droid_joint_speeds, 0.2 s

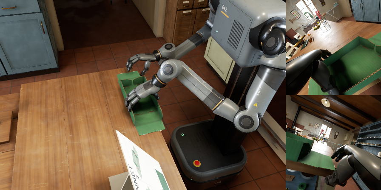R joints -27 30 -20 110 -74 -17 117, 477 -215 4, 62 22 -75, 78 -23 57, 59, tips 17 9 124, 27 84 124, 6 85 124, -16 85 121. L joints 16 23 -44 116 1 -84 57, 511 48 42, -1 -9 -100, -100 -2 1, 96, tips 17 25 116, 30 -118 116, 6 -116 118, -19 -116 116. Torso joints 652. Base. Camera 733 749 799, -22 -68 -70, -96 27 3

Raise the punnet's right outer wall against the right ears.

[0.17, 0.06, -0.08, -0.03, 0.32, -0.11, -0.24, 0.38, 0.000, 0.000, 0.000, 0.000, 0.000, 0.000, 0.000, 0.000, 0.000, 0.000, 0.000, 0.000, 0.00, 0.00, 0.01, 0.03, 0.01, -0.02, 0.00, 0.00, 0.000, 0.000, 0.000, 0.000, 0.000, 0.000, 0.000, 0.000, 0.000, 0.000, 0.000, 0.000, -0.008, 0.000, 0.000, 0.00]
